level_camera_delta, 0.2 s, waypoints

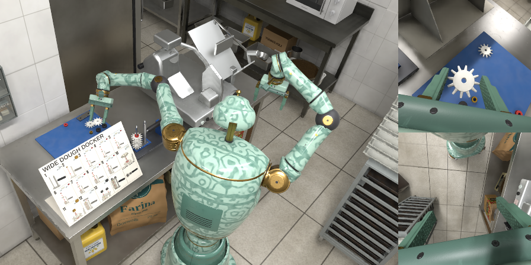R 417 1039 1256, 0 100 0, -91 0 41, 110. L -372 1352 1384, -12 74 -66, -99 -1 16, 57. Base. Camera 1498, 8 71 70, 99 -11 0

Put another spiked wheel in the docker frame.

R500500499 L528482491500480499496 B500500500
